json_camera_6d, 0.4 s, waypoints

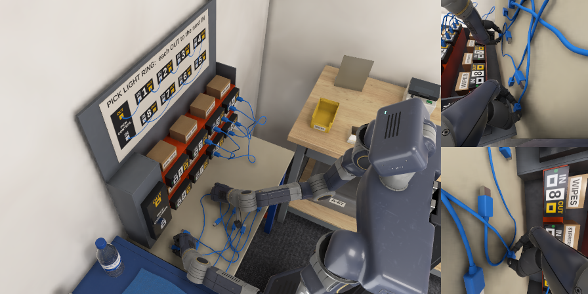R 2 206 1492, 7 -1 100, -99 -9 7, 1, tips 15 35 124, 16 60 125, 6 44 68, -10 40 60, -21 40 54. L -173 396 1330, -69 31 65, -26 73 -63, 1, tips 15 -36 124, 16 -60 125, 6 -44 71, -10 -40 63, -21 -39 57. Base. Camera 1280, 1 -65 -76
{"right": {"position": [0.002, 0.206, 1.492], "rotation": [-0.092, 0.996, 0.014, -0.994, -0.092, 0.066], "gripper": 0.001, "thumb": [0.015, 0.035, 0.124], "index": [0.016, 0.060, 0.125], "middle": [0.006, 0.044, 0.068], "ring": [-0.010, 0.040, 0.060], "little": [-0.021, 0.040, 0.054]}, "left": {"position": [-0.173, 0.396, 1.330], "rotation": [0.675, 0.607, 0.420, -0.265, 0.731, -0.629], "gripper": 0.001, "thumb": [0.015, -0.036, 0.124], "index": [0.016, -0.060, 0.125], "middle": [0.006, -0.044, 0.071], "ring": [-0.010, -0.040, 0.063], "little": [-0.021, -0.039, 0.057]}, "base": [0.000, 0.000, 0.000]}

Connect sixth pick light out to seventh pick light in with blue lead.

{"right": {"position": [0.012, 0.180, 1.462], "rotation": [-0.012, 0.998, 0.067, -1.000, -0.012, -0.008], "gripper": 0.000, "thumb": [0.019, 0.068, 0.108], "index": [0.022, 0.029, 0.109], "middle": [0.006, 0.044, 0.064], "ring": [-0.010, 0.041, 0.057], "little": [-0.021, 0.041, 0.052]}, "left": {"position": [-0.162, 0.363, 1.292], "rotation": [0.673, 0.606, 0.424, -0.263, 0.731, -0.630], "gripper": 0.000, "thumb": [0.017, -0.050, 0.119], "index": [0.018, -0.045, 0.120], "middle": [0.006, -0.044, 0.066], "ring": [-0.010, -0.040, 0.059], "little": [-0.021, -0.040, 0.053]}, "base": [0.000, 0.000, 0.000]}
